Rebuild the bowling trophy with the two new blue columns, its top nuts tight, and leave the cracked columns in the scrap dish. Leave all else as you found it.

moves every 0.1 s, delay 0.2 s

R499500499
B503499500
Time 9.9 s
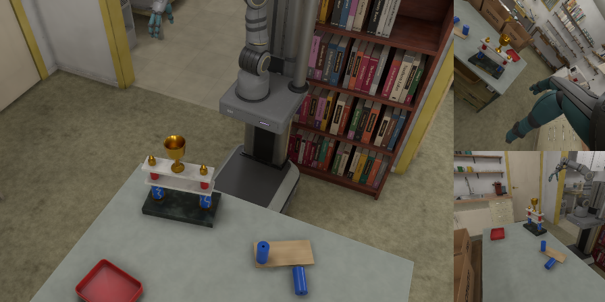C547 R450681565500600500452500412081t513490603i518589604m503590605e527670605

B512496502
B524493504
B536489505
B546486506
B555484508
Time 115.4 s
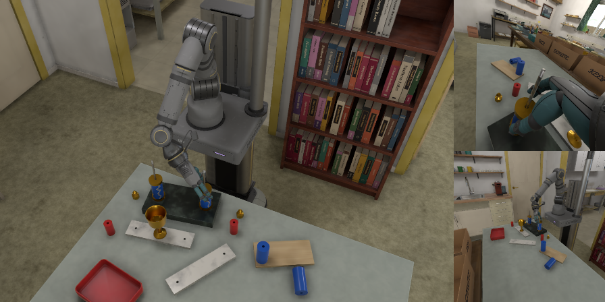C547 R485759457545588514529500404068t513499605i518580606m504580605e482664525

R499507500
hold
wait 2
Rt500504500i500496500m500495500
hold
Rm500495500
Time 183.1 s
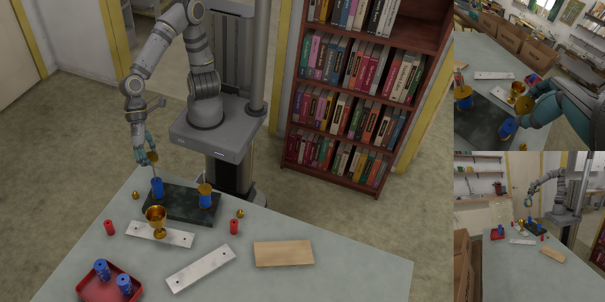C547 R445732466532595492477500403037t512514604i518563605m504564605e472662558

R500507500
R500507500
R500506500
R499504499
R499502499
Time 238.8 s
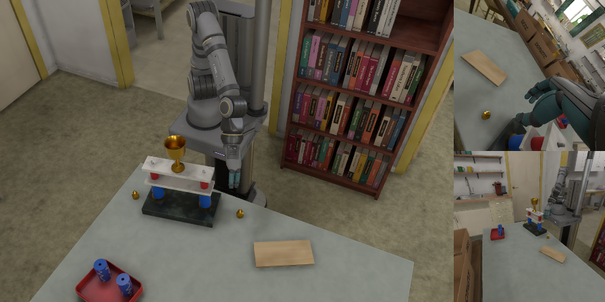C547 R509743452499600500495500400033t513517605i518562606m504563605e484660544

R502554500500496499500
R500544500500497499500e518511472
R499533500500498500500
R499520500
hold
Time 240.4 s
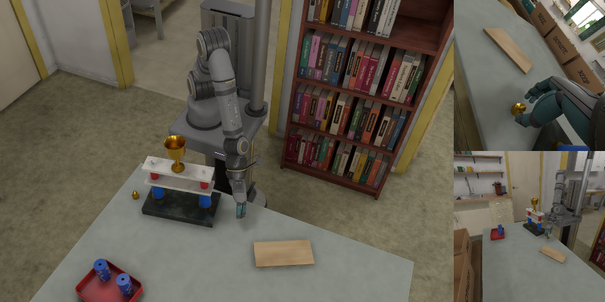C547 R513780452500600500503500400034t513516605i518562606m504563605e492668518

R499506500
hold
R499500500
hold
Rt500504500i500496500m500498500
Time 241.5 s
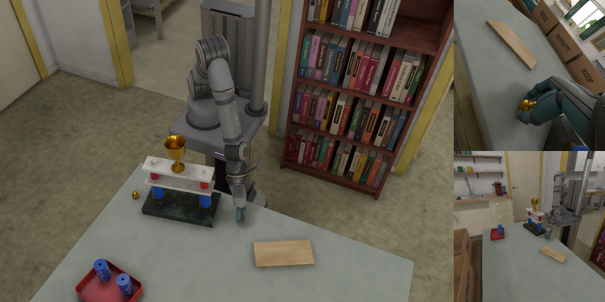C547 R513785452500600500503500400023t513522605i518556606m504558605e492671513

Rm500495500
Rt500507498i500494498m500500499
Rt501513497i500491498m500500499
R499498500t501514497i500491498m500500499
R499492500t501512497m500498499
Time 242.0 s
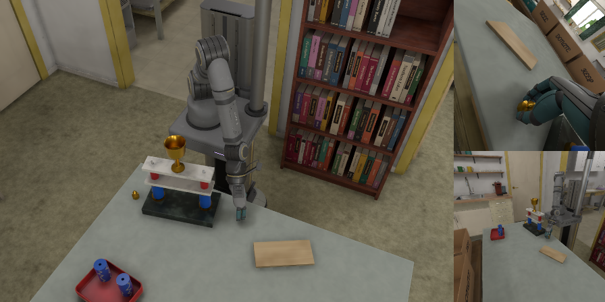C547 R513785452500600500503500400020t513521605i518554605m504553606e492671513

R499483500
R498469500
R498457500
R499452500500501500500
R501453500t502512497i499490497m500497499
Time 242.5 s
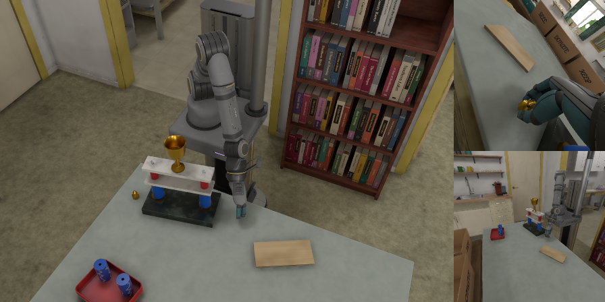C547 R513780452500600500503500400018t512523604i518553606m503554605e492668518

R500454500t502513497i499489497
R498448500500501500500t503515496i499488496m500496499
R496442501
R490439502501501500500
R482442504m500497499
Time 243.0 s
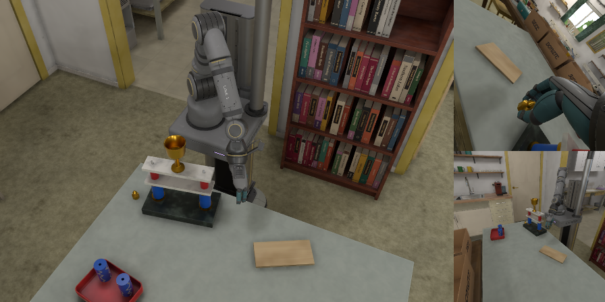C547 R513759451500600499502499400018t512523605i518553606m503554605e488662534

R468450506501501500500
R456460508
R448470509500502500500
R447477509
R454485508
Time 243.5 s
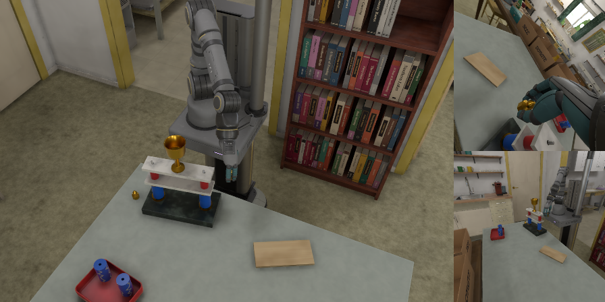C547 R503735453500600500500500400017t513523605i518553606m503553605e482660550

R465492506
R480503503501501500500
R490509501
R496509500
hold
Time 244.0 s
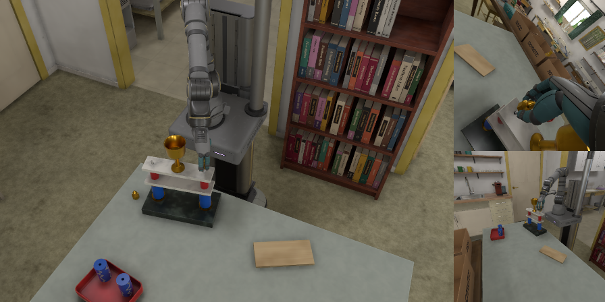C547 R486729457500600500498500400017t513523605i518553606m503553605e478661558

hold
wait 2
R500501499
R500503498
R499505498
R499505499
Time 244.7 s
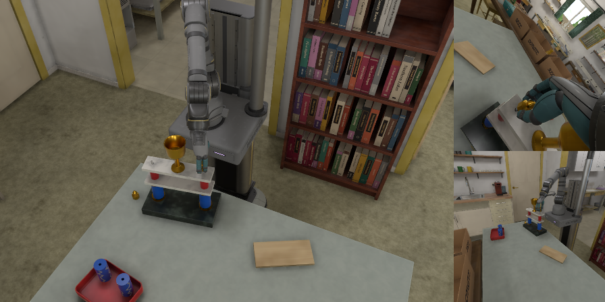C547 R485732457500600500498500400017t513523605i518553606m503553605e478661557

R499506500
R499505500
R499504500
hold
hold
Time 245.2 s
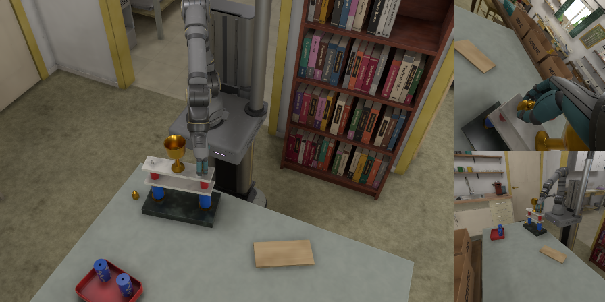C547 R485734457500600500498500400017t513523605i518553606m503553605e478661556

hold
R499501499
R499502499
R499503499
R499503499500502500500
R499502499500515500500
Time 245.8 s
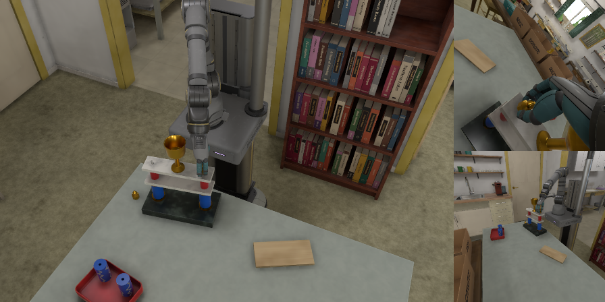C547 R485735456500600500498500400017t513523605i518553606m503553605e478661556

R499501499500531500500i499488496m501499500
R499501499500547500500
R498501499500555500500
R498501499500556501500
R498501499500552501500
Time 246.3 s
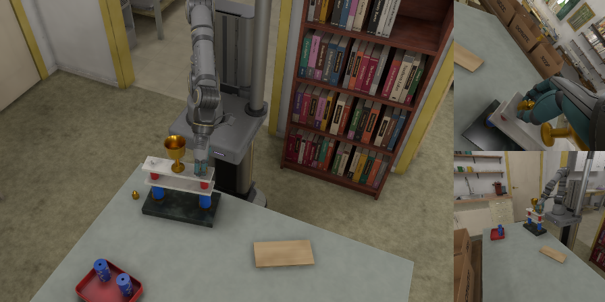C547 R485735457501600501468501405017t513523605i518553605m504553605e483660555

R498500500500537501500
hold
hold
R499501500500501500500
hold
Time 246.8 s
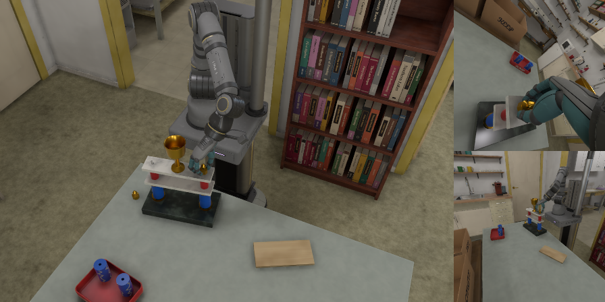C547 R485735457500600500416500445017t513523605i519552605m504553605e485660544

hold
R499501499500499500500t502513497i498489497
R499501499500497500500t501505499i499496499m500499500
R499501499500496500500t500499500i501500500m500501500
R499501500500493499500t500499500i501501500
R499501500500479499500t500499500i501502500m500503500
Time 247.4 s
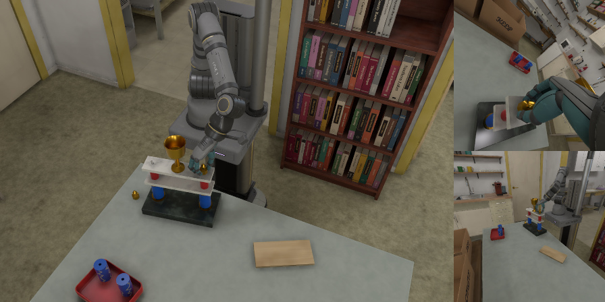C547 R485735456500600500417500444018t513522605i518553606m504553605e485660544

R499500500500463500500t500498500i500503500m500503500
R499500500500451500500t500496500i500505500m500505500
R499499499500450501500t500491499i499510499m500510500
R496499496501461504500t500487499i499514499m500514500
R493500494502475509500t500488500i499514500m500514500
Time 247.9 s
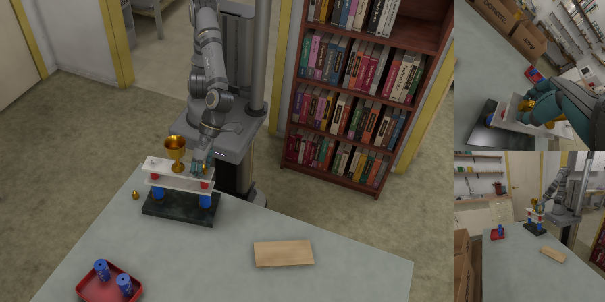C547 R485736457500600501450501413027t512518605i519558606m504558605e485660552

R492501492502484512500
R491501492503488513500
R491501492503489513500
R491501492502490512500
R493500495501493509500
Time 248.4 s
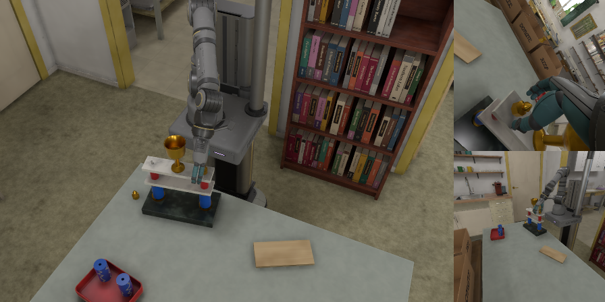C547 R482736454486599502483500401055t512505605i518573606m504573605e483660552

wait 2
R499500500
hold
R501500499
R510500499
R520500498
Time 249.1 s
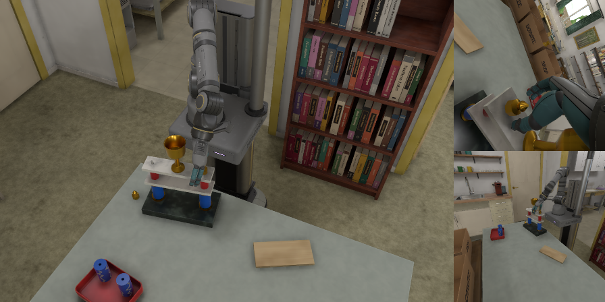C547 R479736452476597502491500400055t512505605i518573606m504573605e483660550

R523500495
R520500491
R514500485t502503500
R508500480
R498500477t501505500
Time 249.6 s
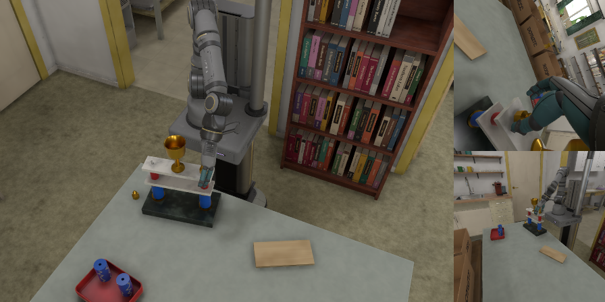C547 R486736451476597502491500400058t512502605i518573606m504573605e484660548

R487500478
R477500486t499501500
R471500498t499499500
R475499512
R484499523
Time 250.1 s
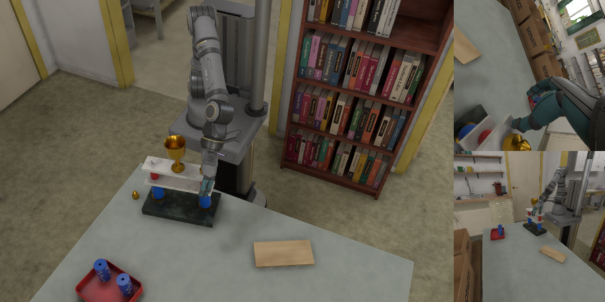C547 R485736442476597502491500400054t513507605i518573606m504573605e484661539

R498500525
R509500521
R517500513
R519500506
R518500499
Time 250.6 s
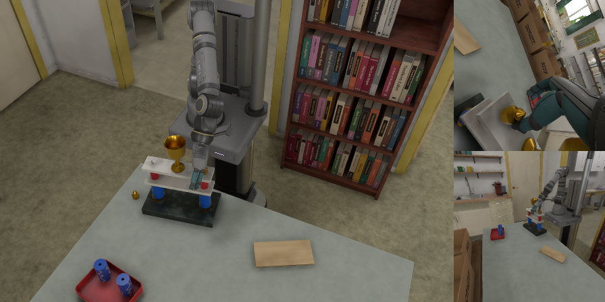C547 R480736450476597502491499400055t512506605i518573606m504573605e484660548

R516500492t503502500
R512500485t503503500
R508500480t502504500
R498500477t501505500
R488500478t500503500
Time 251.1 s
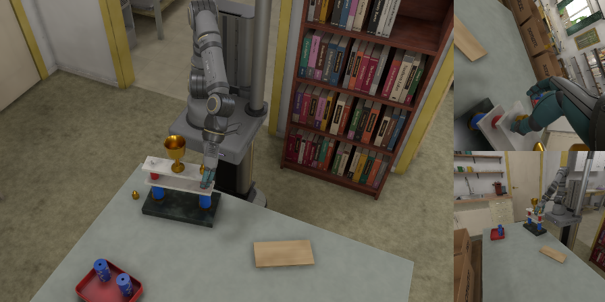C547 R488736450476597502491500400058t513502604i518573606m504573605e484660546

R477500486t499500500
R472499497
R475499512
R484499523
R498500525
